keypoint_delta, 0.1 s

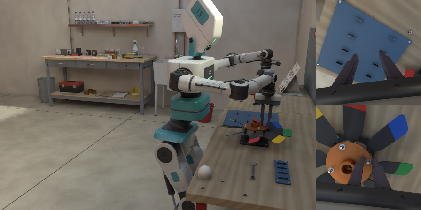R 592 555 1649, 0 100 0, 95 0 -32, 22. L 696 467 2016, 0 100 0, 31 0 -95, 58. Base. Camera 651, 0 26 97, 100 1 0

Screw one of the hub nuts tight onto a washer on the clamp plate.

R499485499493500502506500498 L504506490489500529512500469 B500500500
